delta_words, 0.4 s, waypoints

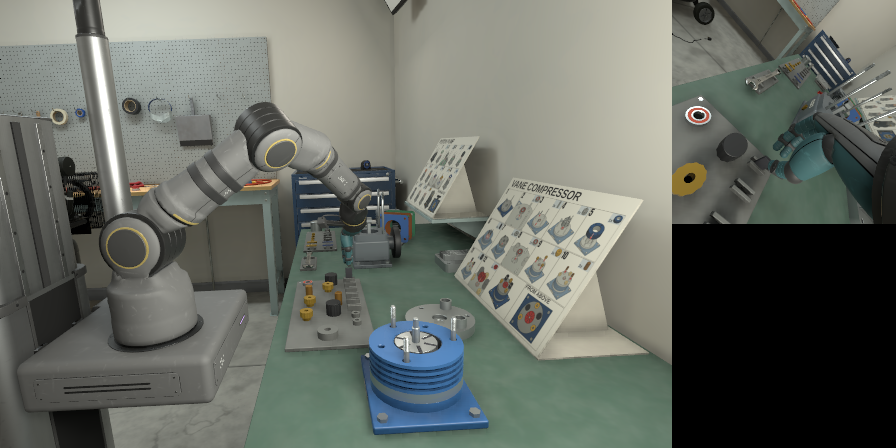R 20 301 993, 0 100 0, -3 0 100, 13, tips 13 27 104, 20 52 106, 5 52 105. Base. Camera 368, -1 20 98, 100 4 0

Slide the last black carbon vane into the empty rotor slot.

R down 19 near 1 tipaway 0 open 1t500500500i500500500 B500500500
